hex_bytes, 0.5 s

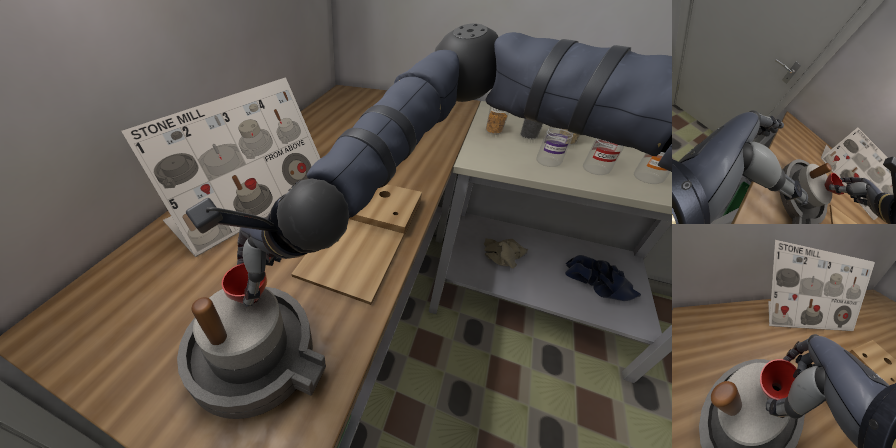R -158 387 334, -39 91 -14, -34 0 94, 42, tips 15 7 124, 15 84 125, 6 44 69, -10 41 61, -21 40 56. L -154 277 15, -12 30 95, 98 -9 15, 96, tips 15 12 123, 21 -106 124, 4 -106 125, -13 -107 122, -28 -104 102. Base. Camera 545, -3 65 76, 100 5 0

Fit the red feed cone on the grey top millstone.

7DD805852800800800B6B7FE7ED7FF80981F800800800800800800800800800800800800800800800800000800800800800800800800800800800800800800800800800800800
